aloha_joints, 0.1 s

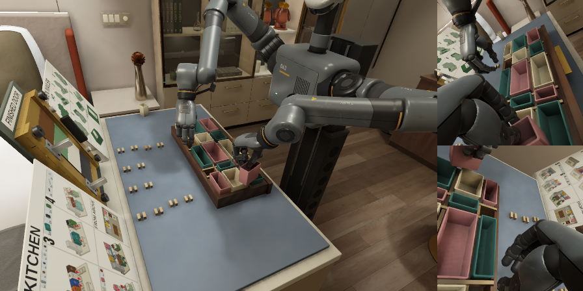R joints 130 48 -131 114 133 -19 -8, 526 -36 117, -8 -12 -99, 47 87 -14, 15, tips 17 31 123, 25 63 124, 6 63 124, -13 40 66. L joints 51 104 -49 138 119 -44 -27, 431 191 141, -2 -4 -100, -38 93 -3, 0, tips 17 -38 123, 24 -52 125, 6 -53 124, -13 -42 56. Torso joints 663. Base. Camera 826 704 632, -41 -72 -56, -89 45 7
[0.884, 1.811, -0.863, 2.409, 2.074, -0.763, -0.466, 0.00, 0.017, -0.038, 0.123, 0.024, -0.052, 0.125, 0.006, -0.053, 0.124, -0.013, -0.042, 0.056, 2.274, 0.830, -2.281, 1.984, 2.326, -0.339, -0.139, 0.16, 0.017, 0.031, 0.123, 0.025, 0.063, 0.124, 0.006, 0.063, 0.124, -0.013, 0.040, 0.066, 0.663, 0.000, 0.000, 0.000]

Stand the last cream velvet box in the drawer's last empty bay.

[0.913, 1.716, -0.921, 2.481, 1.701, -0.704, -0.010, 0.00, 0.019, -0.051, 0.118, 0.023, -0.044, 0.122, 0.006, -0.048, 0.121, -0.013, -0.042, 0.056, 2.361, 0.807, -2.414, 2.014, 2.335, -0.283, -0.003, 0.16, 0.017, 0.031, 0.123, 0.025, 0.062, 0.124, 0.006, 0.063, 0.124, -0.013, 0.040, 0.065, 0.664, 0.000, 0.000, 0.000]
